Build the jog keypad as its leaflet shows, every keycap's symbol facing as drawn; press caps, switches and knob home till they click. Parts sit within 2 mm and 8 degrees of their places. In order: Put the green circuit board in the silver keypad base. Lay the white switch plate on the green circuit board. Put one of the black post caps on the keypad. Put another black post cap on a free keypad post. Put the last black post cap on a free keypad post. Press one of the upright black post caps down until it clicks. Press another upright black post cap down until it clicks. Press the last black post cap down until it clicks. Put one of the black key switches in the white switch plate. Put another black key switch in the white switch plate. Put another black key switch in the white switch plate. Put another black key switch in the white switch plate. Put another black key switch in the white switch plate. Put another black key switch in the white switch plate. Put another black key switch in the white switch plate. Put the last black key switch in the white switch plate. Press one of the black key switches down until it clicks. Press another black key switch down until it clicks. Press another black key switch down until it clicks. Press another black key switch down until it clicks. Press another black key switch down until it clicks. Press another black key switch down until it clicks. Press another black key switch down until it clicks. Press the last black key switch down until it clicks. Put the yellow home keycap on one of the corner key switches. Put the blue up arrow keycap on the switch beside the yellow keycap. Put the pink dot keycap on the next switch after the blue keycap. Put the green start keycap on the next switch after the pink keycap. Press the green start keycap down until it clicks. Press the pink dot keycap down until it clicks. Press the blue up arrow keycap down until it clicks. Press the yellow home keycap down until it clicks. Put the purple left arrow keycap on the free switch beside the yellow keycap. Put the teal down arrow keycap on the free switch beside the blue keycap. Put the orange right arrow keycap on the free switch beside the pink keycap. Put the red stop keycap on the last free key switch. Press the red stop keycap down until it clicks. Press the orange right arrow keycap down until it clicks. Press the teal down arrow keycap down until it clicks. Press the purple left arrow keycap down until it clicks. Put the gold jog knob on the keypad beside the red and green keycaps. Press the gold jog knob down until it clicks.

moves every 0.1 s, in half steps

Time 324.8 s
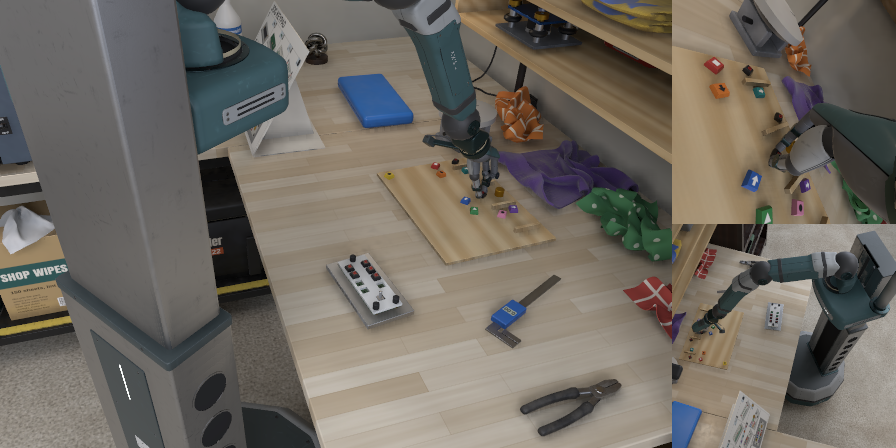C537 R591687533511599489569500572002t515534625i516559627m506544574e528560489

R500498500t501508497i501492497m500500497
R500496500t501511496i502489496
R500492500i502490496m500500497
R500486498t501511497i502489496m500500497
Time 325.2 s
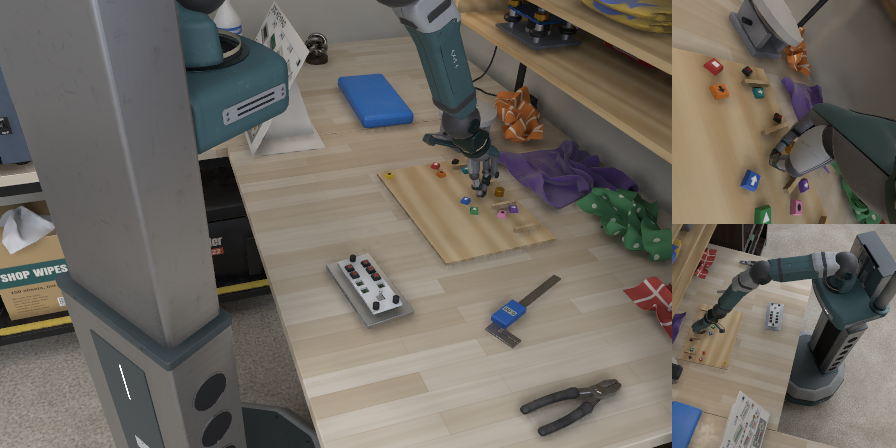C537 R591686533511599489569500572001t516535624i517557625m506544571e528559489

R495472495m500500497
R486462485m500500497
R466462463500502500500
R443470438500504500500m500500497
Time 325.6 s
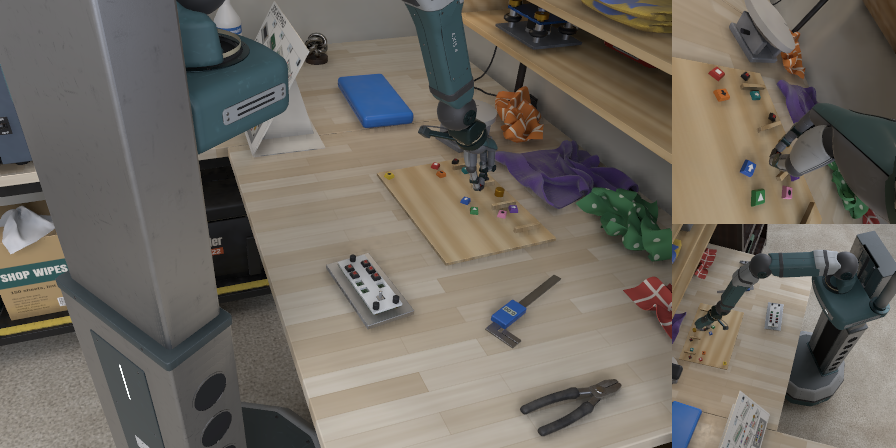C537 R586679528511599489570500571000t516535624i517557625m506544568e529550489

R429484423500506500500
R424494416500506500500
R424500416499506502500m500500497
R424502416499506502500
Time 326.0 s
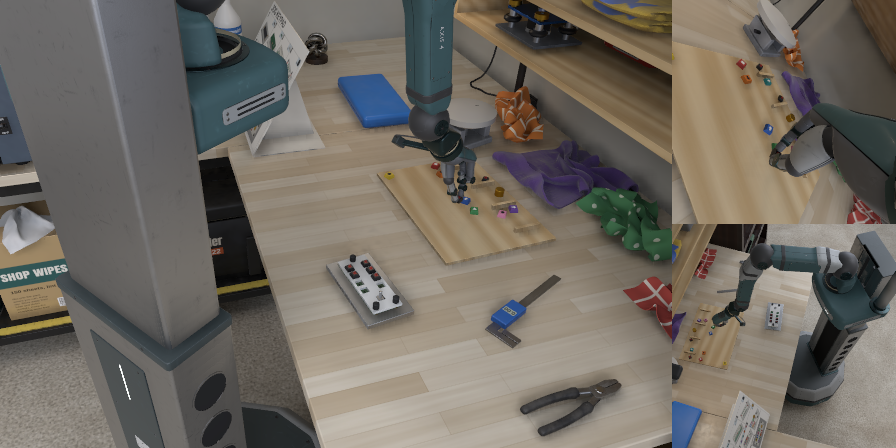C537 R571677511511599489573500568001t516535624i517557625m506544565e530539486

R424502416498508500500
R424502416500508500500
R424502416500508500500
R423502414498510500500
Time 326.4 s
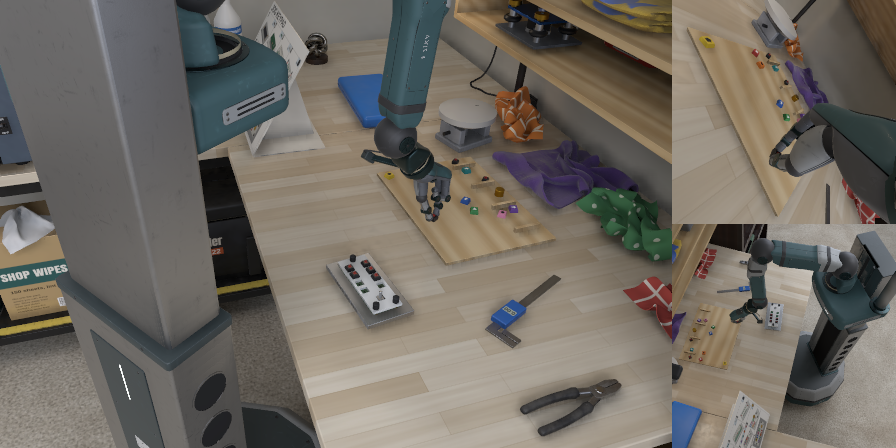C537 R557677497511599489576499565000t516535624i517557625m506544563e532537482

R425502413499510502500i501490497m500501499
R426502415499512502500
R424502416500512500500
R424500416500514500500
